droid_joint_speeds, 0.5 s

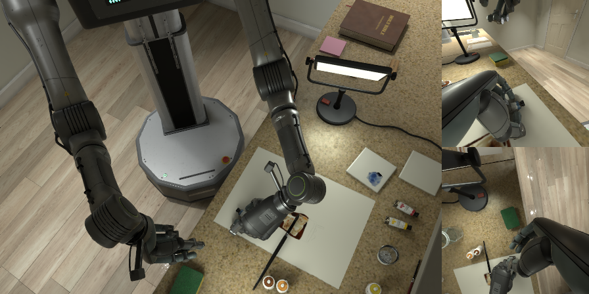R joints 60 1 57 26 -106 116, 795 -4 1094, 5 81 -59, -1 -59 -81, 21, tips 18 36 148, 28 75 149, 7 75 149, -12 48 79, -26 47 71. L joints 41 11 51 58 -85 -42, 687 133 898, -39 -28 -88, -59 81 0, 19, tips 20 -30 128, 20 -82 130, 8 -52 88, -11 -48 79, -26 -46 71. Torso joints 887. Camera 1012 84 1936, -48 4 -88, 23 97 -9

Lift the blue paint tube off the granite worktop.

[0.00, 0.00, -0.01, 0.00, 0.01, 0.00, 0.81, 0.000, 0.000, 0.000, 0.000, 0.000, 0.000, 0.000, 0.000, 0.000, 0.000, 0.000, 0.000, 0.000, 0.000, 0.000, 0.01, 0.00, -0.05, 0.00, 0.02, -0.03, 0.87, 0.000, 0.002, 0.000, 0.001, 0.011, 0.000, 0.000, 0.000, 0.000, 0.000, 0.000, 0.000, 0.000, 0.000, 0.000, 0.000]
